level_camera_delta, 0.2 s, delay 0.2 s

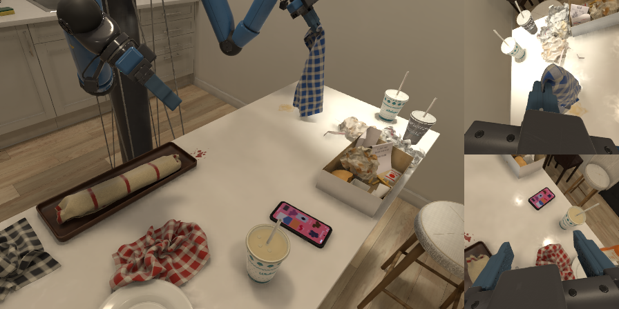R -103 322 571, 73 67 -11, 26 -42 -87, 94. L 330 291 1115, 66 71 -25, -72 51 -48, 4. Base. Camera 1560, 6 63 78, 100 -9 0

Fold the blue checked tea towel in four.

R500500500 L500500500500500500499 B500500500
